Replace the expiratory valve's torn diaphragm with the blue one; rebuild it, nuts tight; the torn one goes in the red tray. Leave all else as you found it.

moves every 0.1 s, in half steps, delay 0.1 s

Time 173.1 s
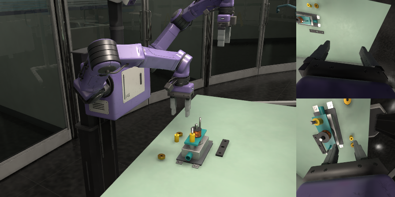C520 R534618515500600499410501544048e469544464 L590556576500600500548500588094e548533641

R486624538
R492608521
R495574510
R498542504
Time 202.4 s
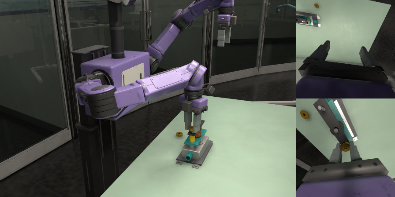C520 R542621487500600500565500424027e468576449 L590556575500600500548500588094e548533641

R500500500500660500500e493458507
R500500500500664500500
R501500499500664500500
R501500499500664500500e494456511
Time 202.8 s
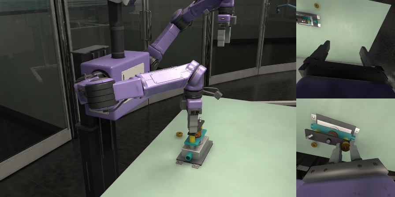C520 R542621487500600500491500400027e467570450 L590556575500600500548500588094e548533641

R501500499500664500500
R501500499500664500500
R500500497500664500500e495456515
R500500497500666500500
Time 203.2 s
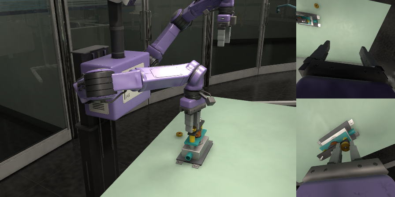C520 R542621487500600500420500440027e466563452 L590556575500600500548500588094e548533641

R500500497500666500500
R500500497500666500500e496452523
R500500497500664500500
R500500497500664500500
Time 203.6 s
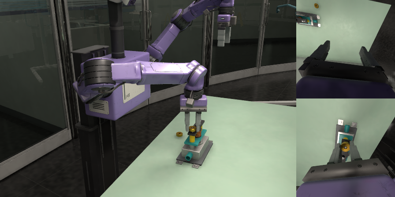C520 R542621487500600500402500520027e466556455 L590556576500600500548500588094e548533641

R499500499500664500500e498448532
R499500499500664500500
R499500499500664500500
R499500499501664501500e500444544
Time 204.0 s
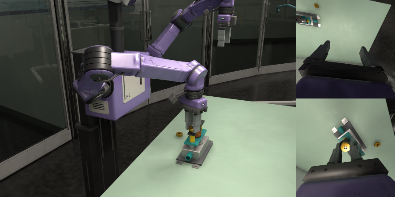C520 R542621487500600500449500586027e465548459 L590556575500600500548500588094e548533641

R499500499501666501500
R499500499501666501500e504446551
R499500499500666500500
R497500500500664500500e507446562
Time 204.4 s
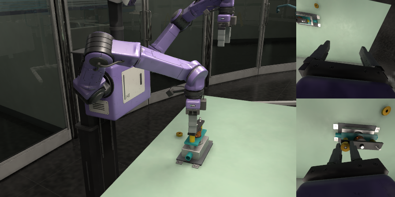C520 R543621487500600500530500595027e466539466 L590556575500600500548500588094e548533641

R497500500500664500500
R497500500500664500500
R497500500500664500500e513452581
R497500500500664500500
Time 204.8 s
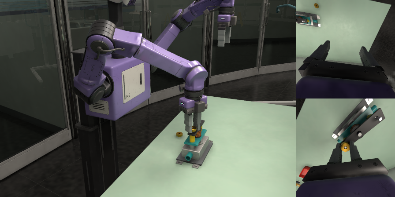C520 R542621487500600500595500532027e467529479 L590556575500600500548500588094e548533641

R499500499500664500500e519464584
R499500499500658500500
R500500500500618500500
R500500500499572501500
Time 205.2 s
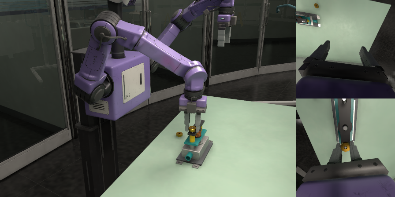C520 R542621487501600500592500462027e469525489 L590556575500600500548500588094e548533641

hold
hold
R500500500500504500500
hold
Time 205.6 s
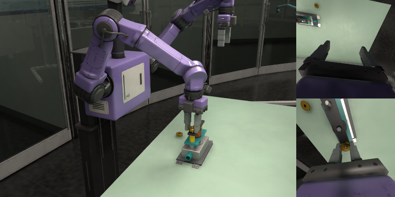C520 R542621487500600500582500442027e470523494 L590556575500600500548500588094e548533641

hold
R500500500500454500510
R500500500500406500500e488518443
R500500500500364500500
R499500499500346500500e483538409
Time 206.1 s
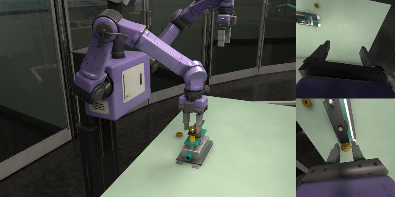C520 R542621487500600500589500455037e470524492 L590556576500600500548500588094e548533641

R500500497500340500500
R500500500500338500500
R500500500500338500500e488552418
R500500500500336500500
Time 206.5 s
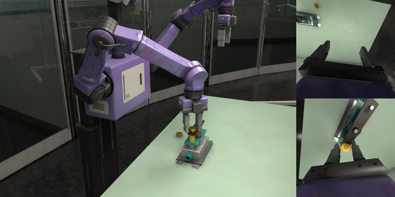C520 R542621487500600500595500533037e467529479 L590556575500600500548500588094e548533641

R500500500500336500500
R500500497500336500500e492560433
R501500499500336500500
R500498500500336500500e496564443
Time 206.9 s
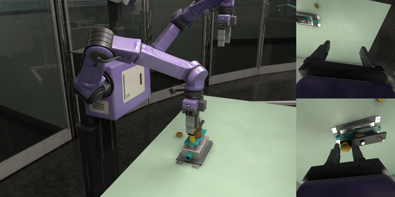C520 R542621487500600500539500592037e466537468 L590556575500600500548500588094e548533641

R500498500500336500500
R500500500500336500500
R499500499500336500500e498558460
R500500500500336500500
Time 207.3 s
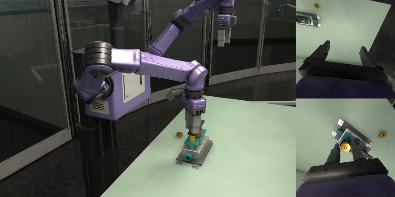C520 R542621487500600500458500591037e465546460 L590556575500600500548500588094e548533641

R500500500500336500500
R501500499500336500500e502554470
R500500500501336499500
R499500499501336499500
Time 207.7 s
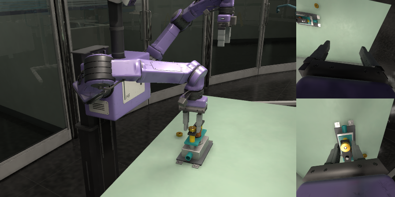C520 R542621487500600500404500529037e466554456 L590556575500600500548500588094e548533641

R500500500501336499500e504554477
R499500499499336499500
R500500500499336499500
R500500500499336499500e506546486
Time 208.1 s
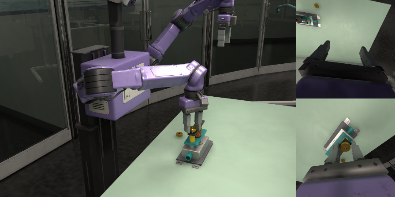C520 R542621487500600500414500448037e466562452 L590556575500600500548500588094e548533641

R500500500500336500500
R500500500500336500500
R500500500500336500500e507548490
R500500500500336500500
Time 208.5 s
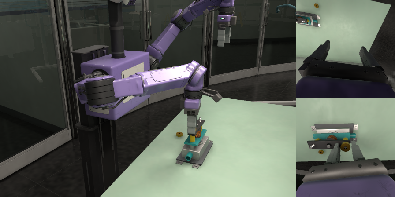C520 R542621487500600500491500400037e467570450 L590556575500600500548500588094e548533641

R500500500500336500500
R499500499500344500500e504546493
R499500499500382500500
R499500499500436500486
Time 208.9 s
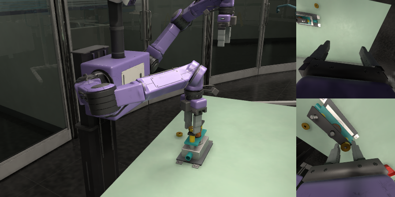C520 R542621487500600500560500420037e468575449 L590556575500600500548500588094e548533641

R500500500500514500500
R500500500500580500500
R501500501500628500500e496466504
R500500500500652500500
